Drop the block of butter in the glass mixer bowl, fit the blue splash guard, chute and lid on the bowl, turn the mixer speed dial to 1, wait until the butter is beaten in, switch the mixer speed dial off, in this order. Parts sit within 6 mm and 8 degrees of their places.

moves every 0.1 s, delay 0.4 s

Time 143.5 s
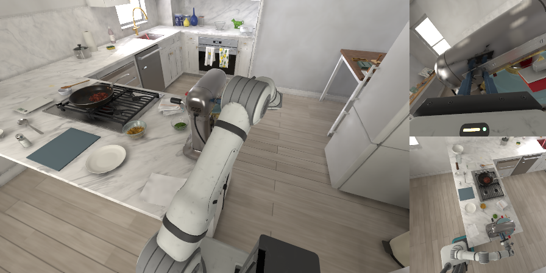C542 R513606424405516526530542586027e522556340 E430542

hold
hold
hold
hold
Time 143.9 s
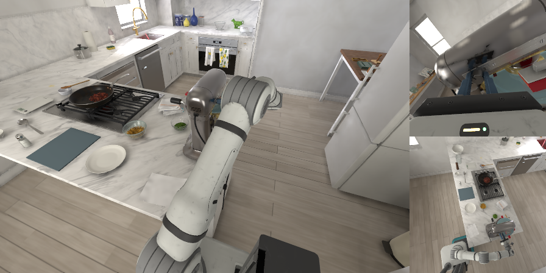C542 R513606424405516526530542586027e522556340 E430542

hold
hold
hold
hold
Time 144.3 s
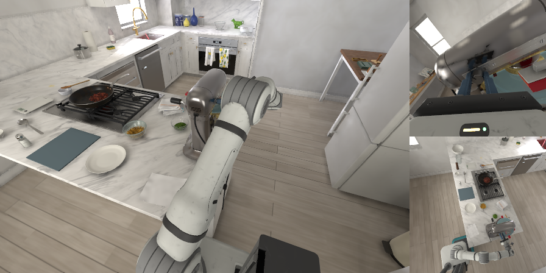C542 R513606424405516526530542586027e522556340 E430542

hold
hold
hold
hold
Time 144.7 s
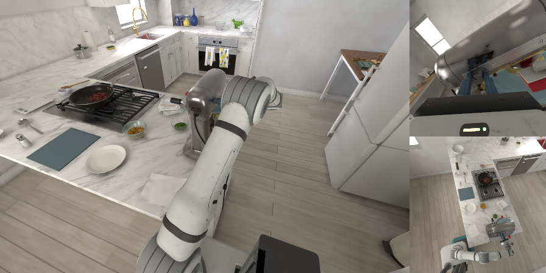C542 R513606424405516526530542586027e522556340 E430542

hold
hold
hold
hold
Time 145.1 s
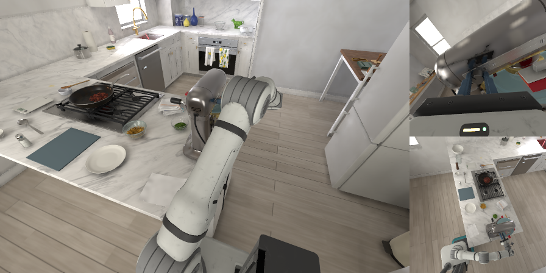C542 R513606424405516526530542586027e522556340 E430542

hold
hold
hold
hold
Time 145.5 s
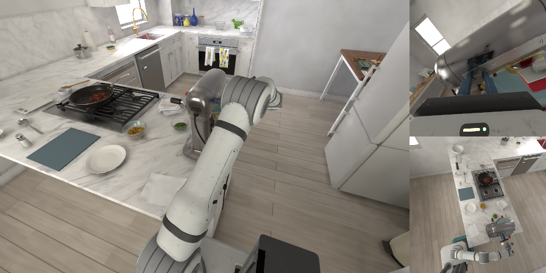C542 R513606424405516526530542586027e522556340 E430542

hold
hold
hold
hold
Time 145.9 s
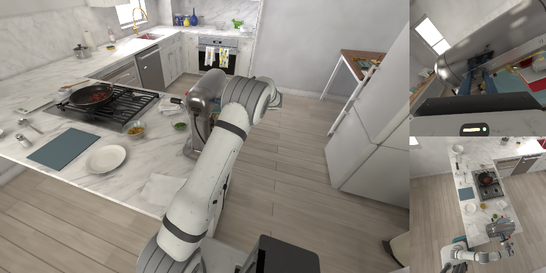C542 R513606424405516526530542586027e522556340 E430542

hold
hold
hold
hold
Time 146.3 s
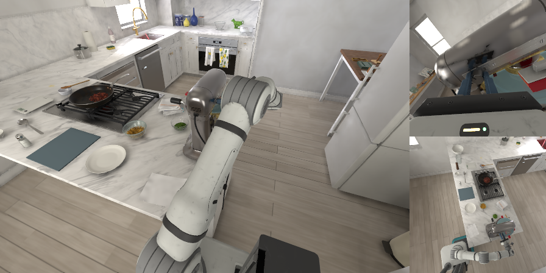C542 R513606424405516526530542586027e522556340 E430542

hold
hold
hold
hold
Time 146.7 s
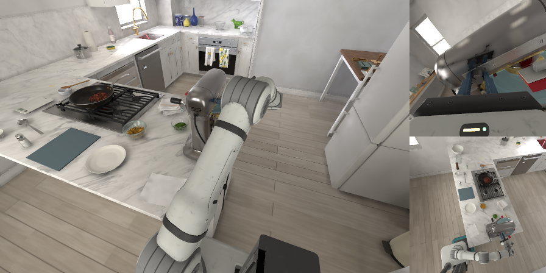C542 R513606424405516526530542586027e522556340 E430542

hold
hold
hold
hold
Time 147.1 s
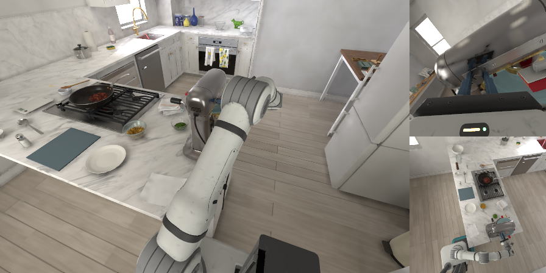C542 R513606424405516526530542586027e522556340 E430542

hold
hold
hold
hold
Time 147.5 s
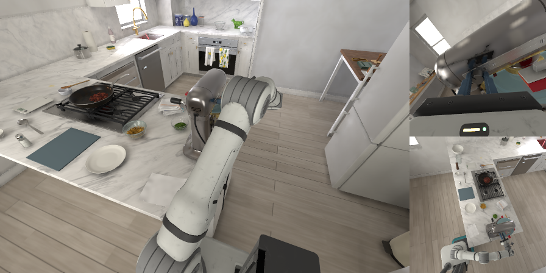C542 R513606424405516526530542586027e522556340 E430542

hold
hold
hold
hold
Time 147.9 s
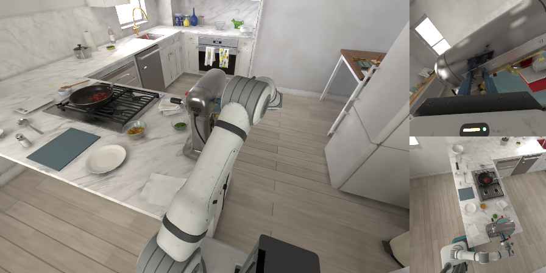C542 R513606424405516526530542586027e522556340 E430542

hold
hold
hold
hold
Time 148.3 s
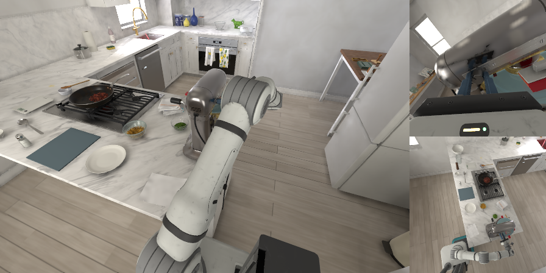C542 R513606424405516526530542586027e522556340 E430542

hold
hold
hold
hold
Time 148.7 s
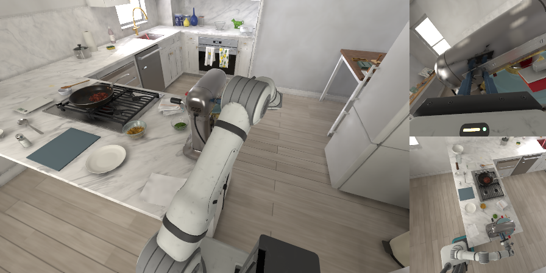C542 R513606424405516526530542586027e522556340 E430542

hold
hold
hold
hold
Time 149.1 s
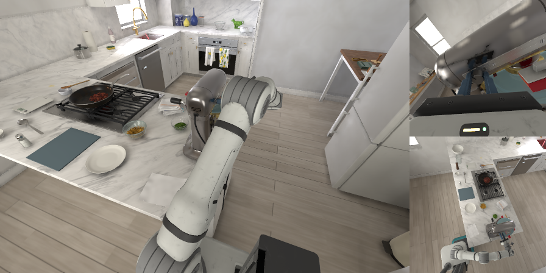C542 R513606424405516526530542586027e522556340 E430542

hold
hold
hold
hold
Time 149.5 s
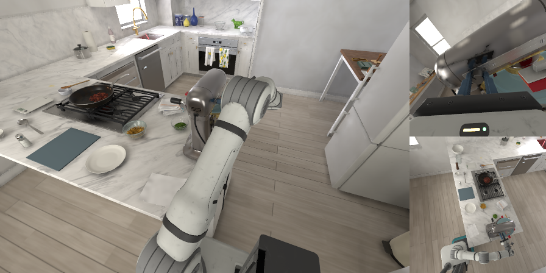C542 R513606424405516526530542586027e522556340 E430542

hold
hold
hold
hold
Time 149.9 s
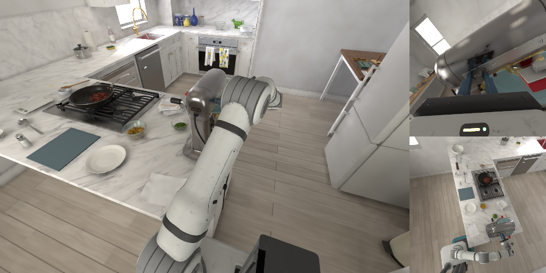C542 R513606424405516526530542586027e522556340 E430542

hold
hold
hold
hold
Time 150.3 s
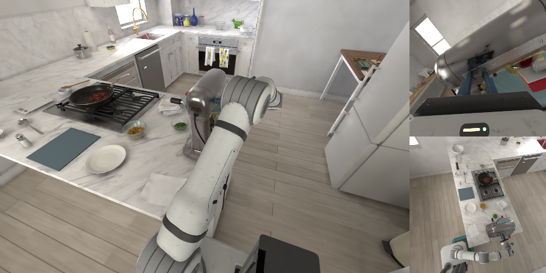C542 R513606424405516526530542586027e522556340 E430542

hold
hold
hold
hold
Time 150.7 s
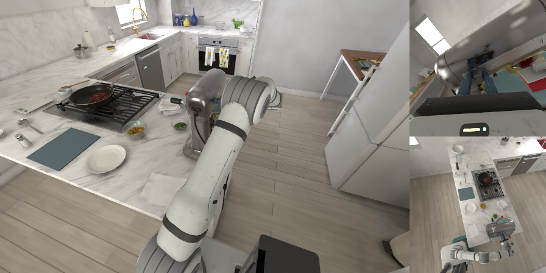C542 R513606424405516526530542586027e522556340 E430542

hold
hold
hold
hold
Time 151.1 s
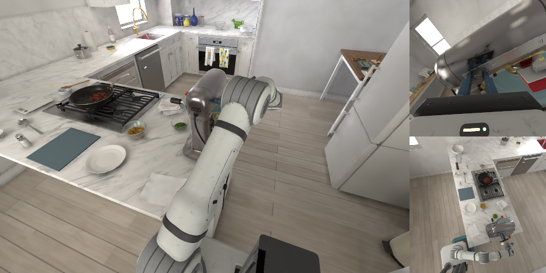C542 R513606424405516526530542586027e522556340 E430542

hold
hold
hold
hold
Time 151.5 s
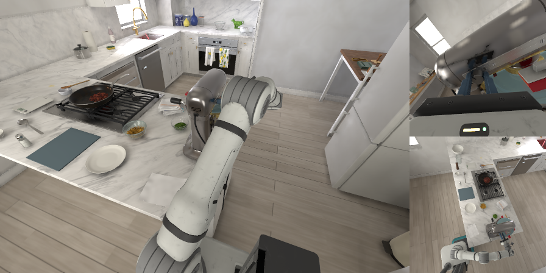C542 R513606424405516526530542586027e522556340 E430542

hold
hold
hold
hold
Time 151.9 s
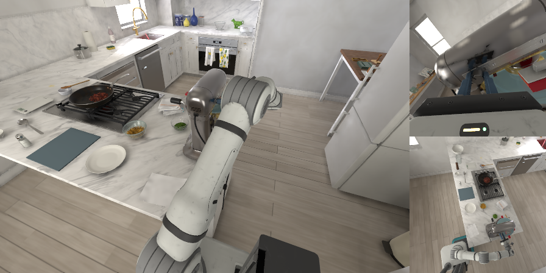C542 R513606424405516526530542586027e522556340 E430542

hold
hold
hold
hold
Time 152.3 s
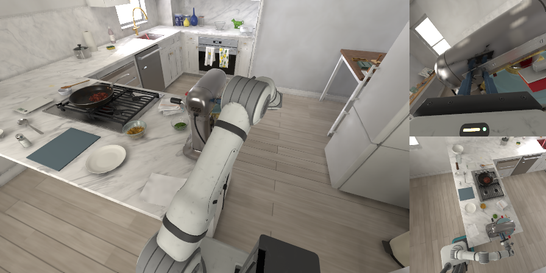C542 R513606424405516526530542586027e522556340 E430542

hold
hold
hold
hold
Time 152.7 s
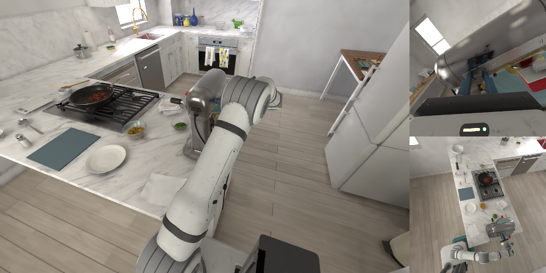C542 R513606424405516526530542586027e522556340 E430542

hold
hold
hold
hold
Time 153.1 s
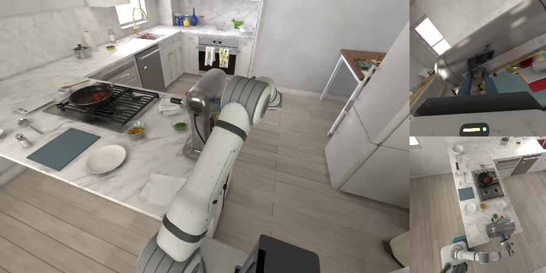C542 R513606424405516526530542586027e522556340 E430542

hold
hold
hold
hold
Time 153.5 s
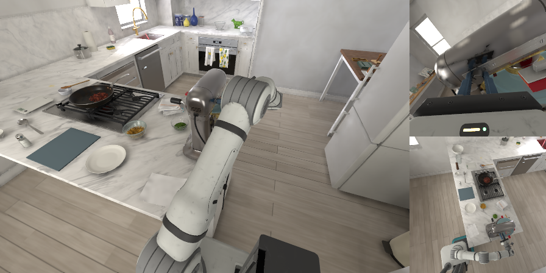C542 R513606424405516526530542586027e522556340 E430542

hold
hold
hold
hold
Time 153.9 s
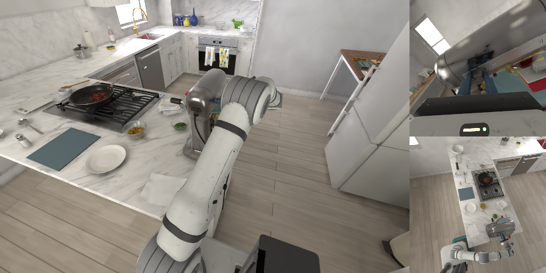C542 R513606424405516526530542586027e522556340 E430542

hold
hold
hold
hold
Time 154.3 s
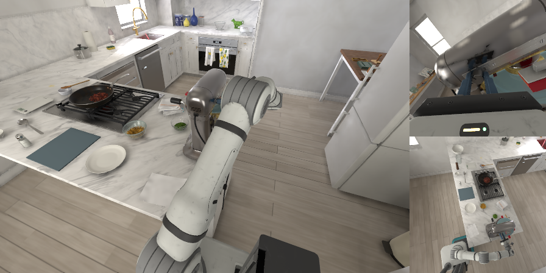C542 R513606424405516526530542586027e522556340 E430542

hold
hold
hold
hold
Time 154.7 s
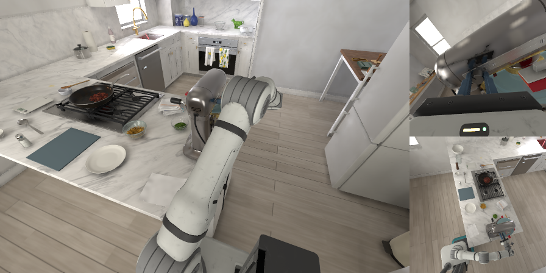C542 R513606424405516526530542586027e522556340 E430542

hold
hold
hold
hold
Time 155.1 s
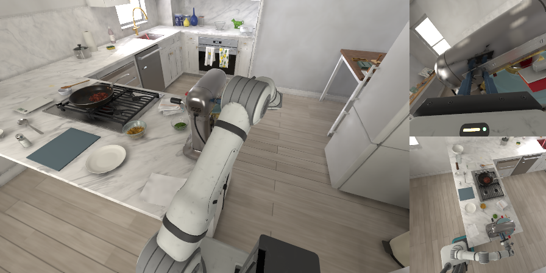C542 R513606424405516526530542586027e522556340 E430542

hold
hold
hold
hold
